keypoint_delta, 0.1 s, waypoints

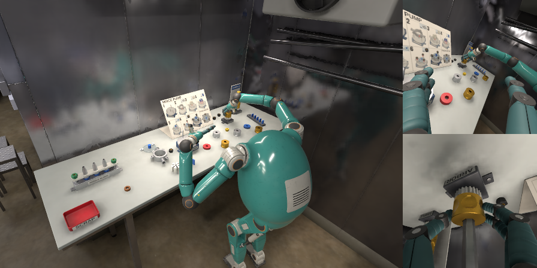R 266 880 1750, -16 84 51, -96 -1 -29, 50, tips 0 -37 145, 12 30 146, -12 30 146. L 37 722 1211, 39 7 92, 85 -41 -33, 126, tips 0 75 145, 12 -74 147, -12 -74 147. Base. Camera 960, 2 53 85, 100 -4 0

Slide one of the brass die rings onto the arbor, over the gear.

R499499498488498499515499508t500528492i500478494m500478493 L499500499 B500500500
